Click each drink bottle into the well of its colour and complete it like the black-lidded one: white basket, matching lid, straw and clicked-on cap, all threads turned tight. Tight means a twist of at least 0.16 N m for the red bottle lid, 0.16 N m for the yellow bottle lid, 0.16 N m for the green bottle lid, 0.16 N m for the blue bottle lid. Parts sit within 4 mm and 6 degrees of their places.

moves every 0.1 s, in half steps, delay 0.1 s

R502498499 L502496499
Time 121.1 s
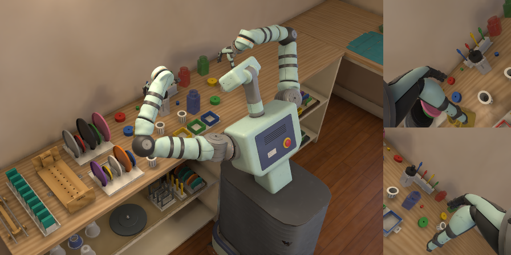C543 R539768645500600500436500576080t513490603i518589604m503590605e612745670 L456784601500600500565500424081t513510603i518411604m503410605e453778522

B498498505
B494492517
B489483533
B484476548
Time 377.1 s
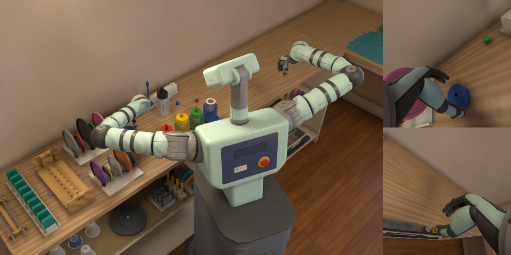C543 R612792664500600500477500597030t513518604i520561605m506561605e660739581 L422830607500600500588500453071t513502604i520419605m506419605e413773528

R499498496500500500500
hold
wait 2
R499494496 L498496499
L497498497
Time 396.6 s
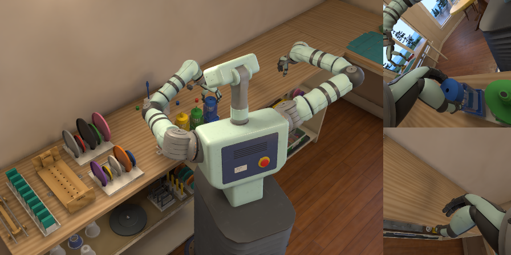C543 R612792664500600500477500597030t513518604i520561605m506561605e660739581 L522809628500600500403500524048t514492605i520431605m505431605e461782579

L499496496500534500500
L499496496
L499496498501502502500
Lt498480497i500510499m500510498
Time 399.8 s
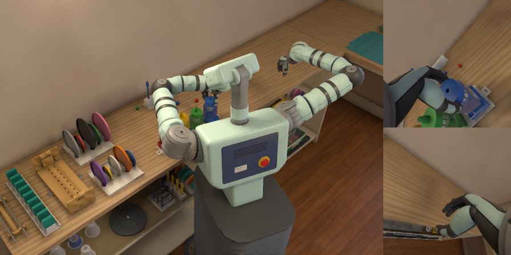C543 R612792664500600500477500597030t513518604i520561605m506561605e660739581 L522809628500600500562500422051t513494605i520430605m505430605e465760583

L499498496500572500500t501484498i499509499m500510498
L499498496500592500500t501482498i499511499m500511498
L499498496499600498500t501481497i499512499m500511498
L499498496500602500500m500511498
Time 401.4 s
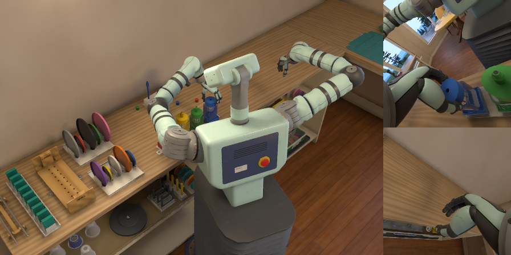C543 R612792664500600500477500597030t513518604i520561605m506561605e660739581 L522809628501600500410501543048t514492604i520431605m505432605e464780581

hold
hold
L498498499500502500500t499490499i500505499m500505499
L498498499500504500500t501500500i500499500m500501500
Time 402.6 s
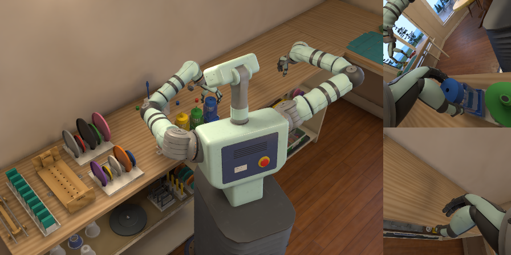C543 R612791664500600500477500597030t513518604i520561605m506561605e660739581 L522809628499600500401499483063t513499605i520423605m505424605e450784574

L499498498502398499500
L499498498502400499500e484484496
L499496498499400498500
L499496498499398498500t500499500
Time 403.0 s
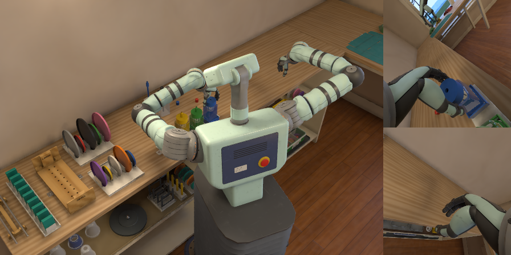C543 R612792664500600500477500597030t513518604i520561605m506561605e660740581 L522809628499600500440499420064t513500605i520422605m505423605e446780573

L499496498502396499500
L499496498502398499500
L499496498500398500500
L499496498500400500500t500498500i500503500m500503500
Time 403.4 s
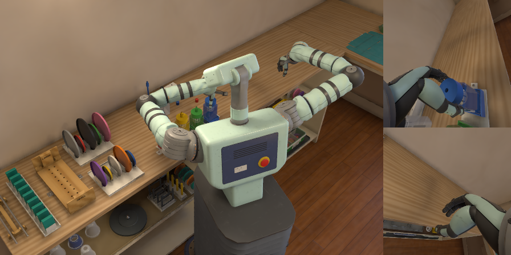C543 R612792664500600500477500597030t513518604i520561605m506561605e660740581 L522809628501600500513500401064t513499605i520422605m505423605e456769580

L499496498501416502500t500495500i500505500m500505500
L499494496501438502500i500505500m500505500
L499494496500466500500t500496500i500505500m500505500
Lt500496500i500505500m500505500
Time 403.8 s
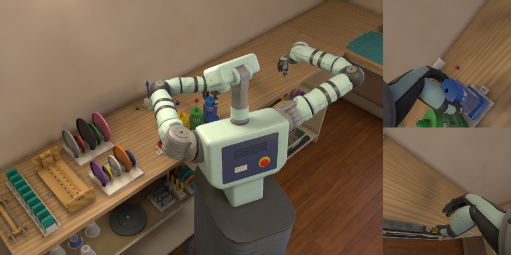C543 R612792664500600500477500597030t513518604i520561605m506561605e660740581 L522809628500600501564500423055t513495605i520427605m505427605e467757583

Lt500496500i500505500m500505500
L499498496500504500500t500496500i499500500m500499500
L499498496500524500500i499502500m500502500e480532496
L499498496500548500500t500489499i499506500m500505499
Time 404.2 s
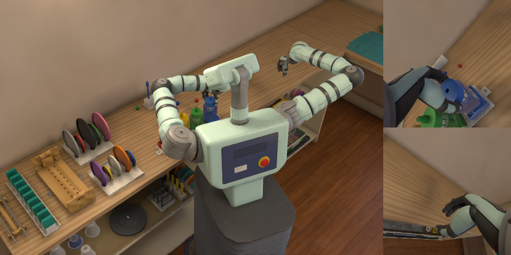C543 R612792664500600500477500597030t513518604i520561605m506561605e660739581 L522809628500600500562500422051t513493605i520429605m505429605e465760583

L499498496500572500500t500482498i499510499m500510498
L499498496500592500500t500481498i499511499m500510498
L499498496500600500500t500481497i499512499m500512498
L499498496500602500500
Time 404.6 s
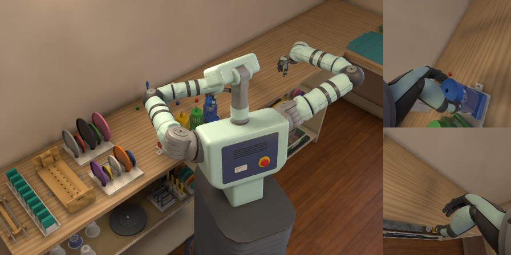C543 R612792664500600500477500597030t513518604i520561605m506561605e660739581 L522809628500600500509500400048t513491605i520430605m505430605e452774577

L499498498499602498500m500511498
L499498498499602498500e475544474
L497498497499602498500
L498498499500602500500
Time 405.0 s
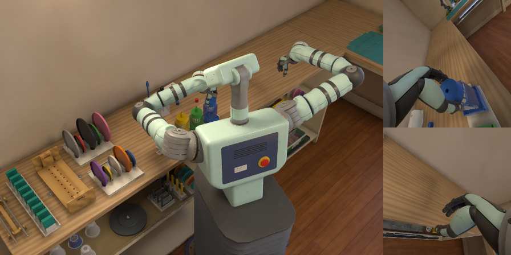C543 R612791664500600500477500597030t513518604i520561605m506561605e660739581 L522809628499600500437499423048t513491604i520431605m505430605e446783572

L499498498500602500500e527514513
L499498498499602498500
L499498498499602498500t497480497
L499496496500600500500
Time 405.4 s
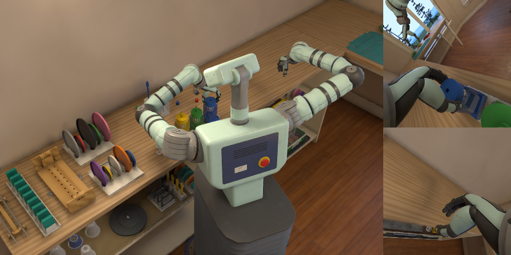C543 R612792664500600500477500597030t513518604i520561605m506561605e660739581 L522809628500600500401500488048t517491604i519431605m504431605e454784576

L501496496500586500500t493480497i500511499
L499496498500564500500t488481497
L498496499502536501500t483482497i501510499m502509498
L498498501502514501500t480482497
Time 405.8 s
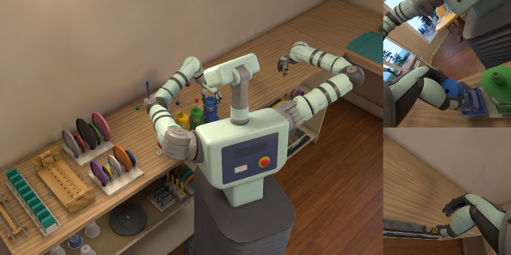C543 R612791664500600500477500597030t513518604i520561605m506561605e660739581 L522809627501600500409501541044t525488604i519432605m504432605e463780580

hold
hold
L501498502501502502500t491492499i500505499m501505499
L501498502501500502500t500500499i499500500m500501500
L501498502501502502500t500501500i500499500m500499500
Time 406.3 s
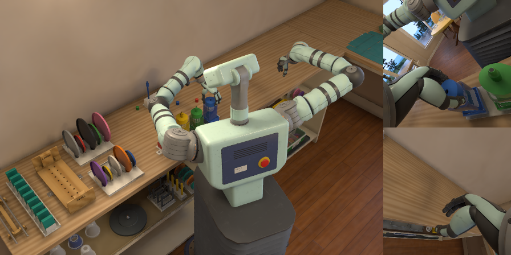C543 R612791664500600500477500597030t513518604i520561605m506561605e660740581 L522809627501600500409501542044t526488604i520432605m504432605e463779581

L498498501501504502500t498502500i500498500m500498500
L498496499501504502500t497502501i500498500m500498500
L499496498500498500500t498502500i500498500m500497500
L499496498500478500500t493509500i500492500m500492500
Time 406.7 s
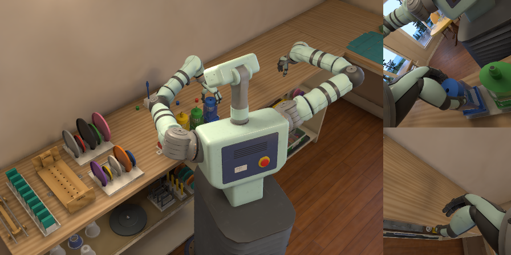C543 R612792664500600500477500597030t513518604i520561605m506561605e660739581 L522809628500600500410500544050t527491604i520429605m504429605e464779581

L499498496500454500500t490513500i500491500m501491500
L498498494501428502500t488510500i500493500
L497496497501410502500t492504500m501497500e442526467
L497496497502402499500t496499500
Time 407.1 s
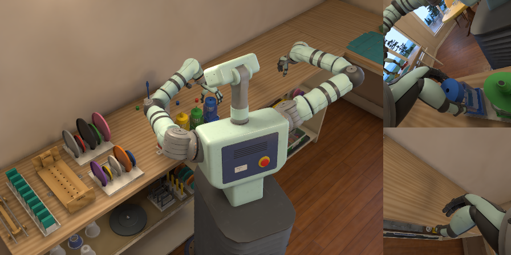C543 R612792664500600500477500597030t513518604i520561605m506561605e660739581 L522809628499600500400499503069t516503604i520420605m505421605e453783576

L499496498501404498500t498498500
L501498498501422498500t499499500
L501496498501442498500
L499486498500466500500
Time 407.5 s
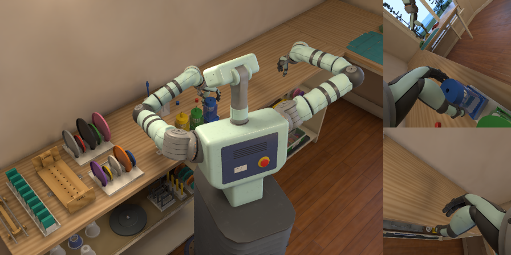C543 R612792664500600500477500597030t513518604i520561605m506561605e660739581 L522809628500600500418500442068t513501604i520420605m505420605e446782572

L497474497t500496500i500503500m501503500
L492460500500496500500t500490500i500508500m501509500
L480450504500496500500t500487500i500512500m500512500
L456454513500488500500t499487500i500512500m500512500
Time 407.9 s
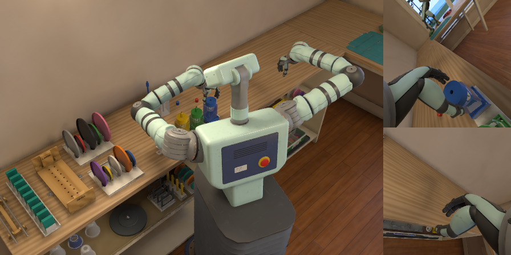C543 R612792664500600500477500597030t513518604i520561605m506561605e660739581 L521803629500600500425500433057t513495604i520425605m506426605e444776572

L430462523500478500500t499494500
L413470530500472500500t500495500i500502500m500502500
L404478535500468500500t500501500i500502500m500502500
L402484536500468500500t500497500i500504500m500504500
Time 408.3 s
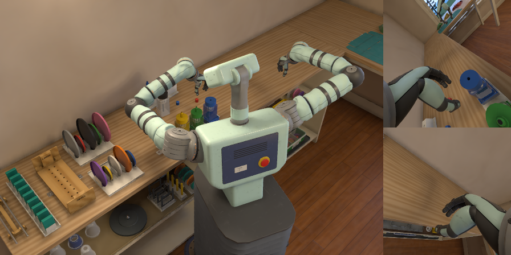C543 R612792664500600500477500597030t513518604i520561605m506561605e660739581 L505796635500600500438500422039t513486604i520434605m505434605e437771568

L402486534500468500500t500497500i500503500m500502500
L402488534501468502500t501489498i499506499m500505499e482498482
L402488536501468502500t501500500i500501500m500501500
L402488536502468501500t500494499i500504499m500504499
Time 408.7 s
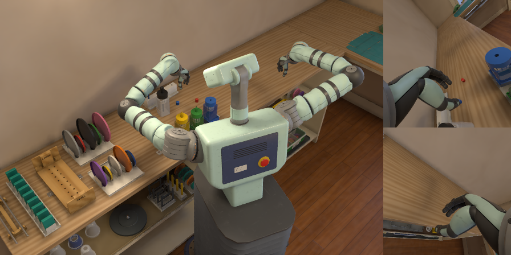C543 R612792664500600500477500597030t513518604i520561605m506561605e660739581 L483794643500600499459499409029t513481604i520439605m505438605e433770564

L402488536502468501500t499503501i500499501m500499501
L400490535500466500500i500499500
L404492533500468500500
L411496531501470502500
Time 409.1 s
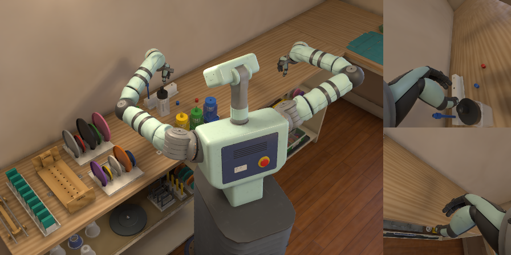C543 R612792664500600500477500597030t513518604i520561605m506561605e660739581 L462792651501600499483499401031t513482604i520439605m505438606e431767563

L421500528501474502500
L436508524502480501500
L455516516502484501500
L473518508501490502500
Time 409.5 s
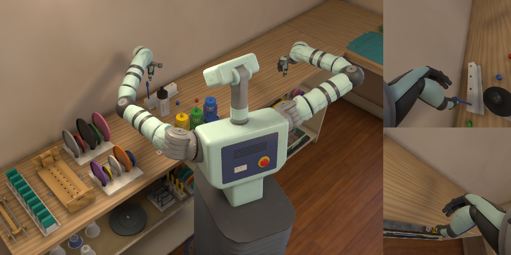C543 R612792664500600500477500597030t513518604i520561605m506561605e660739581 L446793658501600500501500400032t513483605i520439605m505438606e433767564

L488512502501496502500
L496506499
hold
hold
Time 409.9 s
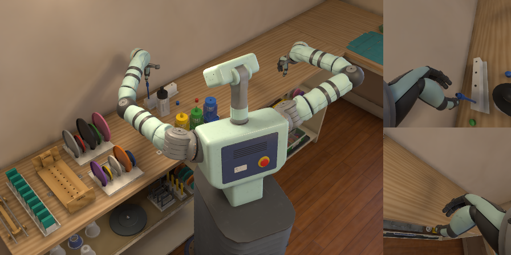C543 R612792664500600500477500597030t513518604i520561605m506561605e660739581 L443796659500600500504500400032t513483605i520439605m505438606e433768564

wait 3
L501496496
hold
L501498496
hold
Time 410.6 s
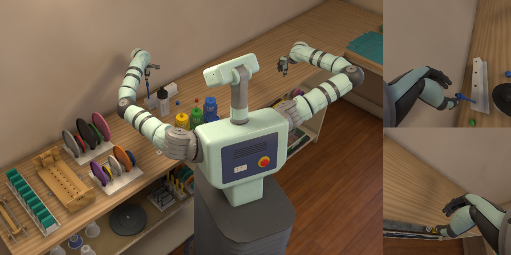C543 R612792664500600500477500597030t513518604i520561605m506561605e660739581 L443796659500600500504500400032t513483605i520439605m505438606e433768564

hold
L499502496
L499510496
L499520496
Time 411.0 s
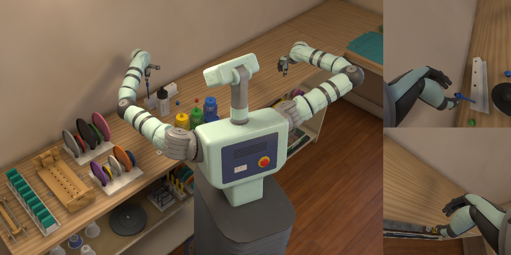C543 R612792664500600500477500597030t513518604i520561605m506561605e660739581 L443797659500600500504500400032t513483605i520439605m505438606e433769564

L499528498
L499530498
L499526496t500497500i500502501m500504500
L499516496t500494500i500504501m500506500
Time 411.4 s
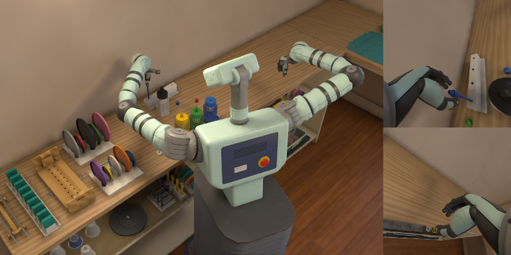C543 R612792664500600500477500597030t513518604i520561605m506561605e660739581 L443804659500600500504500400031t513482605i520439605m505439606e433772563

L499510496i500505500
Lt500495500i500507500m500506500
L501498498t500496500i500507500m500506500
Lt500496500i500506500m500506500
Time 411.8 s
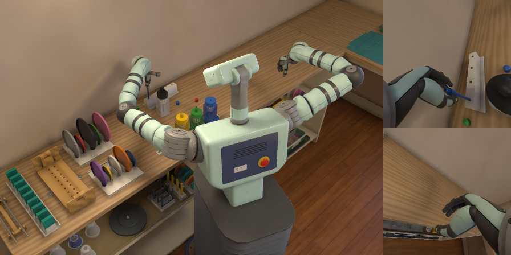C543 R612792664500600500477500597030t513518604i520561605m506561605e660739581 L443806659500600500504500400017t513476605i520446606m505446606e433773563

Lt500495500i500507500m500506500
Lt500495500i500507500m500506500
Lt500500499i500507499m500501499
Lt500498499i500505499m500503499
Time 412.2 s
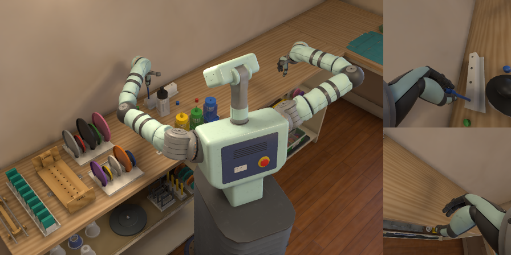C543 R612792664500600500477500597030t513518604i520561605m506561605e660739581 L443806659500600500504500400010t513474605i520453606m506451606e433773563

Lt500492498i499503499m500504498
Lt501488497i499502499m500505498
hold
L499496496t501490497i499503498
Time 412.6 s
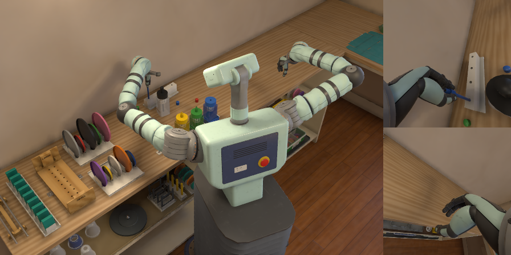C543 R612792664500600500477500597030t513518604i520561605m506561605e660739581 L443806659500600500504500400008t513473605i520453606m506451606e433773563

L499486496i499504498m499505498
L499472496t501491498
L499454498
L501438498
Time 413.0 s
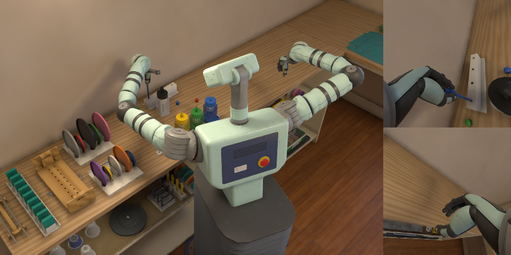C543 R612792664500600500477500597030t513518604i520561605m506561605e660739581 L443801659500600500504500400008t513472605i520453605m505451606e433771564

L503420495
L505408494
L510400493
L518398490
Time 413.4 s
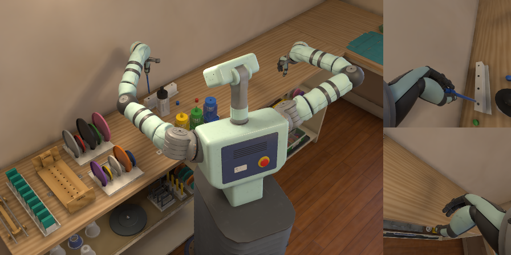C543 R612792664500600500477500597030t513518604i520561605m506561605e660739581 L444782658500600500504500400008t513472605i520453605m505451606e434761566

L531400486
L547406482
L564420476
L577436471
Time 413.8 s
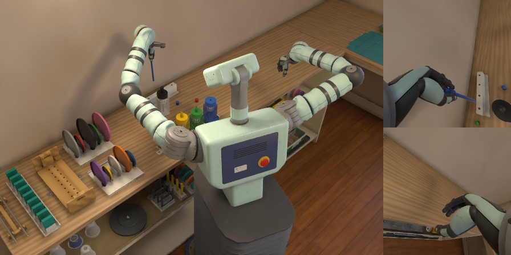C543 R612792664500600500477500597030t513518604i520561605m506561605e660739581 L455762655500600500504500400008t513472605i520453605m505451606e438750567

L586456468
L593472468t500490497i499505499m500506498
L596488467t500489496i499505498m500507497
L598498464t501488496i499506498
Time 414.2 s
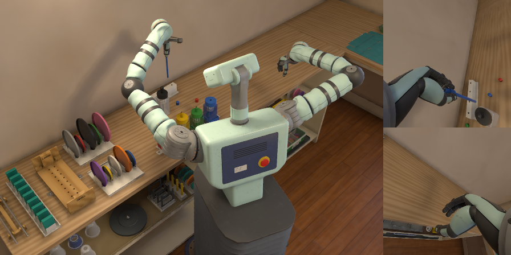C543 R612792664500600500477500597030t513518604i520561605m506561605e660739581 L475756649499600500504500400007t513472605i520453606m505451606e441745568

L596504465
L596508465
L598510464
L594514465
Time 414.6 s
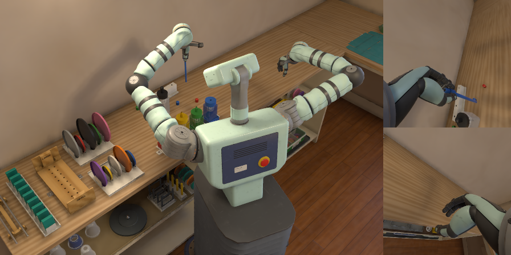C543 R612792664500600500477500597030t513518604i520561605m506561605e660739581 L497758641499600500504500400007t513472605i521454605m506451606e446742571

L587516470
L577518472
L558522478
L540524482
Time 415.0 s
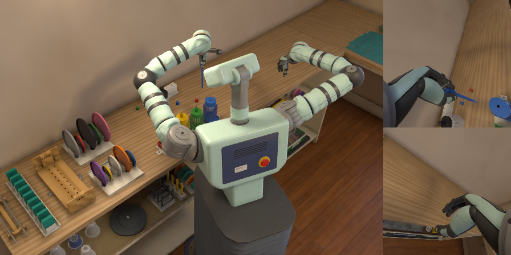C543 R612792664500600500477500597030t513518604i520561605m506561605e660739581 L514763636500600500504500400007t513472605i521454605m506451606e453740574

L522520489
L508514493
hold
L499500496
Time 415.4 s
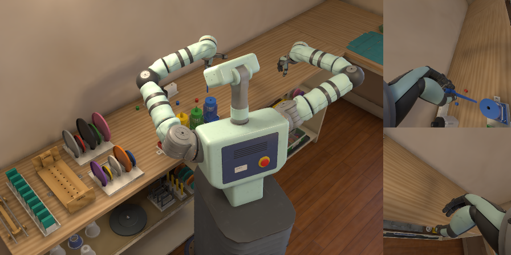C543 R612792664500600500477500597030t513518604i520561605m506561605e660739581 L517767635500600500504500400007t513472605i521454605m506451606e454741575

hold
hold
L502498493
L506502486501498502500
L512506478503500503500
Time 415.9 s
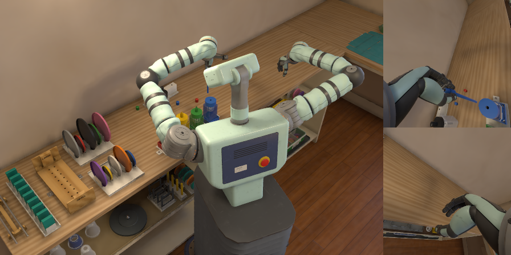C543 R612792664500600500477500597030t513518604i520561605m506561605e660739581 L518768634499600500504500400007t513472605i521454605m506451606e455740575

L517508474
L517512474501500502500
L512514478
L506514486501500502500
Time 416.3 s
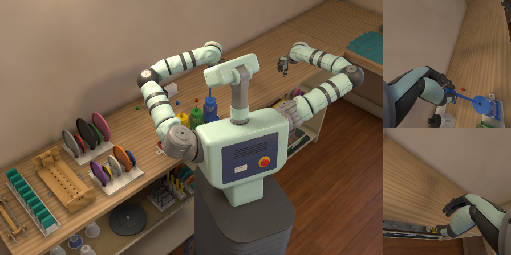C543 R612792664500600500477500597030t513518604i520561605m506561605e660739581 L521771629497600501504501400007t513472605i521454605m506451606e455740575

L502512493
L499512496
L499510496
L499506496
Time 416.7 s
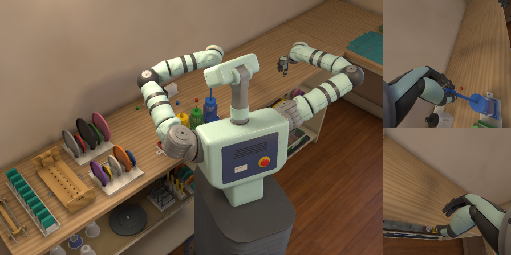C543 R612792664500600500477500597030t513518604i520561605m506561605e660739581 L522774628497600501504502400007t513472605i521454605m506451606e455741576

L499504496
hold
hold
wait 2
L499504498
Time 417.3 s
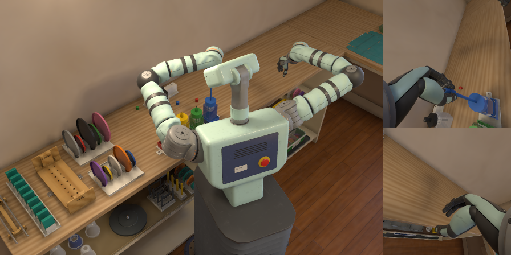C543 R612792664500600500477500597030t513518604i520561605m506561605e660739581 L522775628497600501504501400007t513472605i521454605m506451606e455741576

L499514496
L499530496
L497546497
L498558499
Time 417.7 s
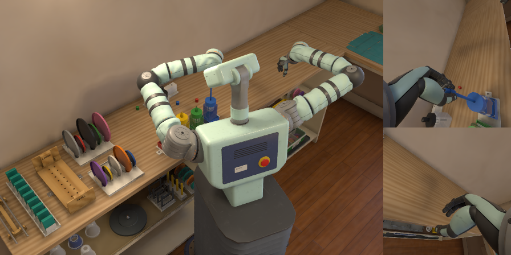C543 R612792664500600500477500597030t513518604i520561605m506561605e660739581 L522780628497600501504502400007t513472605i521454605m506451606e454745577

L499564498
L499562496
L499558496
L499548496
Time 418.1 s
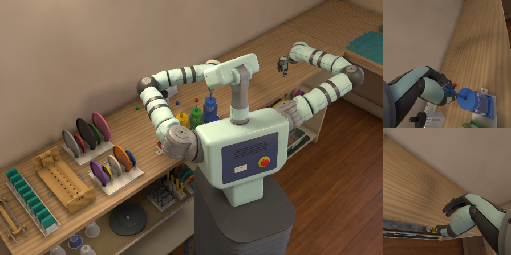C543 R612792664500600500477500597030t513518604i520561605m506561605e660739581 L522794628497600501504502400007t513472605i521454605m506451606e453754578

L499536496
L499524496
L499516498
L499512498
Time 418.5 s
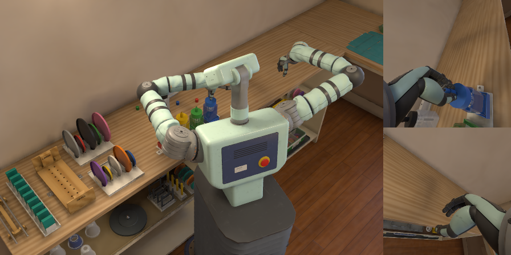C543 R612792664500600500477500597030t513518604i520561605m506561605e660739581 L522802628497600501504502400007t513472605i521454605m506451606e453758578

L499508498t501491498i498504499m500505498
L499502496500498500500t500497499i499501499m500502499
L499498496500496500500t500501500i500499500m500499500
L499498498500500500500t500501500i501499500m500499500
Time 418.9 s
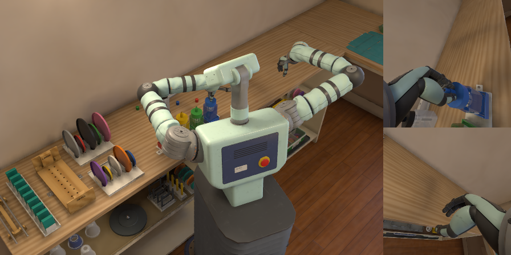C543 R612792664500600500477500597030t513518604i520561605m506561605e660739581 L522804628497600501505502400009t513473605i520453605m506451606e453759578

Lt500502500i501498500m500498500
L499498496500502500500t500502500i500497500m500497500
L499498496t500505500i500493500m500493500
Lt500512500i499488500m500490500
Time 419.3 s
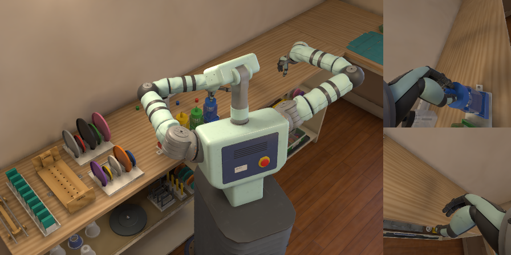C543 R612792664500600500477500597030t513518604i520561605m506561605e660739581 L522804628497600501504501400012t513474605i521450605m506448606e453759578

Lt500513500
Lt500512499m500495499
Lt500508499m500499499
L499496496t499500500
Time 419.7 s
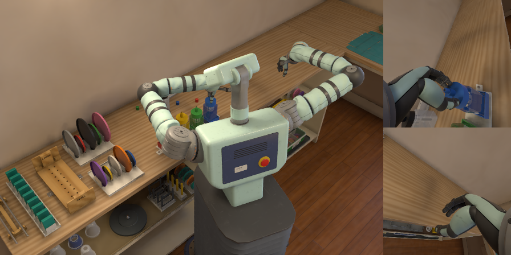C543 R612792664500600500477500597030t513518604i520561605m506561605e660739581 L522804628497600501504501400035t513487604i520440605m506439605e453759578

L499486498t500495501
L499474498t500496501i500498500m500498500
L497458497
L491448497t500499500
